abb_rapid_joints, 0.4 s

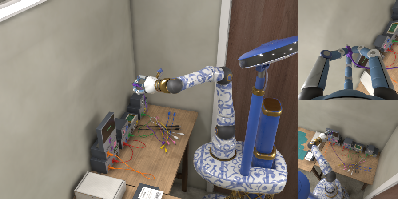R joints 73 10 121 92 100 -75 82, 539 97 1384, 86 -43 -28, -25 13 -96, 13, tips 0 -8 144, 15 10 145, -14 10 145. Torso joints 507. Base. Camera 140 1453 2189, 20 -82 -54, -98 -21 -4
MoveAbsJ [73.3,9.6,120.5,91.8,99.6,-75.2,82.4], vmax, fine, tool0;
g_MoveTo 12.9;
Set_thumb [0.0,-8.1,144.1];
Set_index [15.0,9.8,145.1];
Set_middle [-14.3,9.9,145.2];
Set_torso [507.0];
Set_base [0.0,0.0,0.0];

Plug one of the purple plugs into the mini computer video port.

MoveAbsJ [72.6,10.3,120.7,89.6,99.6,-75.0,79.6], vmax, fine, tool0;
g_MoveTo 0.0;
Set_thumb [2.0,3.9,137.1];
Set_index [-4.9,-1.2,133.1];
Set_middle [1.6,1.2,136.2];
Set_base [0.2,0.0,0.0];
